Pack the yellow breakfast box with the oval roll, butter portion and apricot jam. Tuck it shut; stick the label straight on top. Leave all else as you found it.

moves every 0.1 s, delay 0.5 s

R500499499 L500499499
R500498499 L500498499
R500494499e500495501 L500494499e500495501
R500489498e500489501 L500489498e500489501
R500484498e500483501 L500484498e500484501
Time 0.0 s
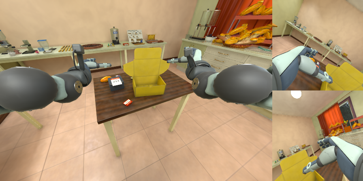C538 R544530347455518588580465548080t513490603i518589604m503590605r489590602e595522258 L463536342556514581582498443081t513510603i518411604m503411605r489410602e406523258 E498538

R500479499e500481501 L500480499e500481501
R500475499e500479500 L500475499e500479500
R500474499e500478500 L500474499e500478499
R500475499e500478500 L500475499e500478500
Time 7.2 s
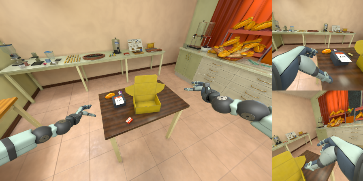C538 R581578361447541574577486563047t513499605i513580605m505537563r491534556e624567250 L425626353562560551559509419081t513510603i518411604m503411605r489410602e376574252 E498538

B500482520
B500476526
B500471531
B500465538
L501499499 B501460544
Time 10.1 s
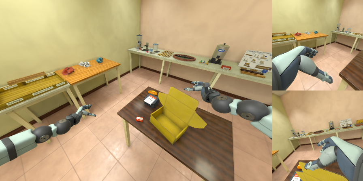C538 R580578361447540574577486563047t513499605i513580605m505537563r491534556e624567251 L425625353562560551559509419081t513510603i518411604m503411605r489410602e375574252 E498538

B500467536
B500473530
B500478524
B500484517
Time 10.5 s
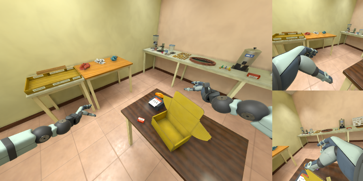C538 R580578361447540574577486563047t513499605i513580605m505537563r491534556e624567251 L425625353562560551559509419081t513510603i518411604m503411605r489410602e375574252 E498538

B500490510
B500496504
hold
hold
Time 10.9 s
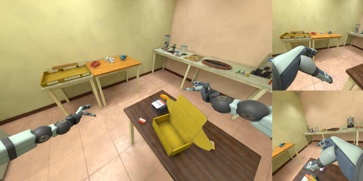C538 R580578361447540574577486563047t513499605i513580605m505537563r491534556e624567250 L425625353562560551559509419081t513510603i518411604m503411605r489410602e375574252 E498538

hold
hold
hold
R509509502499499499500
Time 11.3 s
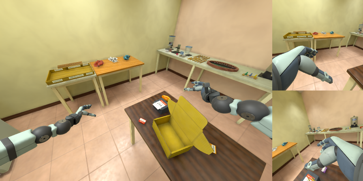C538 R580578361447540574577486563047t513499605i513580605m505537563r491534556e624567250 L425625353562560551559509419081t513510603i518411604m503411605r489410602e375574252 E498538

R516520505498499499500
R523532504497498498500
R527538502497497498500
R529542499497496498500
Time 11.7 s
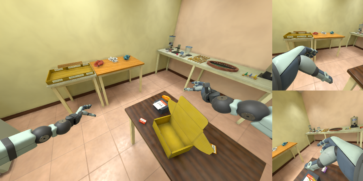C538 R581578361447540574577486563047t513499605i513580605m505537563r491534556e624567250 L425625353562560551559509419081t513510603i518411604m503411605r489410602e376574252 E498538

R530543498497495498500
R529543497496495497500
R528543497496495497500
R527545496496495498500
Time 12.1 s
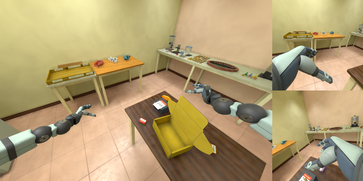C538 R586586362446543572575486564047t513499605i513580605m505537563r491534556e625571249 L425625353562560551559509419081t513510603i518411604m503411605r489410602e376574252 E498538

R526545495496495498500
R524545495496495497500
R521546495495494498500
R517547497495494498500
